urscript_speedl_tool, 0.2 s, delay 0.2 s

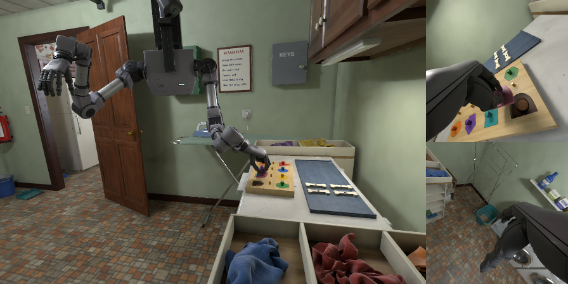R -592 -28 885, 0 100 0, 8 0 -100, 96, tips 15 -12 123, 26 105 124, 5 106 125, -16 106 122, -40 102 103. L 209 371 963, 17 98 7, -98 16 14, 6, tips 15 -38 123, 21 -59 125, 5 -60 124, -12 -43 56, -28 -40 51. Base. Camera 460, -1 22 97, 100 5 0

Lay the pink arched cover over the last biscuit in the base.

speedl(in_tool([0.000, 0.000, 0.000, 0.00, 0.00, 0.00]), a=5) # right
rq_move(0) # right
set_thumb([0.000, 0.000, 0.000]) # right
set_index([0.000, 0.000, 0.000]) # right
set_middle([0.000, 0.000, 0.000]) # right
set_ring([0.000, 0.000, 0.000]) # right
set_little([0.000, 0.000, 0.000]) # right
speedl(in_tool([0.015, 0.014, 0.029, 0.00, 0.00, 0.00]), a=5) # left
rq_move(255) # left
set_thumb([0.000, 0.000, 0.000]) # left
set_index([0.000, 0.000, 0.000]) # left
set_middle([0.000, 0.000, 0.000]) # left
set_ring([0.000, 0.000, 0.000]) # left
set_little([0.000, 0.000, 0.000]) # left
set_base([0.000, 0.000, 0.00])
